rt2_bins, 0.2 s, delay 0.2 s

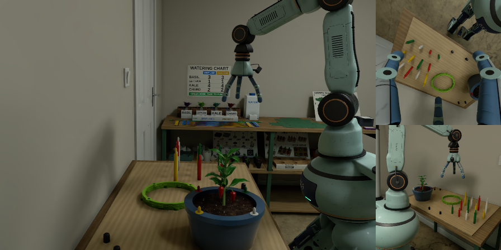R 292 -184 1125, 0 0 -100, 0 100 0, 142, tips 0 -82 147, 71 41 147, -71 41 147. Base. Camera 498 1125 1257, 1 -98 -19, -100 -1 2

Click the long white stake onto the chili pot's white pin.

0 128 128 128 128 128 128 0 128 128 128 128 128 128 128 128 128 134 142 127
